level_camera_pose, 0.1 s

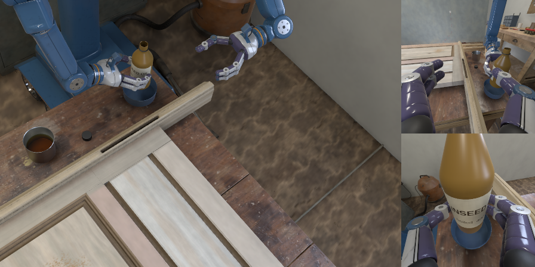R -6 1186 921, 79 37 48, 51 1 -86, 55, tips 0 -35 145, 12 36 146, -12 37 146. L 193 1055 875, -84 18 -51, -51 6 86, 90, tips 0 54 145, 12 -53 147, -12 -53 147. Camera 1315, 13 85 51, 99 -15 0
R499797480579537548551501414055t500500500i500500500m500500500 L548764469416518449449506586090t500500500i500500500m500500500

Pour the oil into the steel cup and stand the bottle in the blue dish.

R499797480579537548551501414040t500538485i500467491m500468492
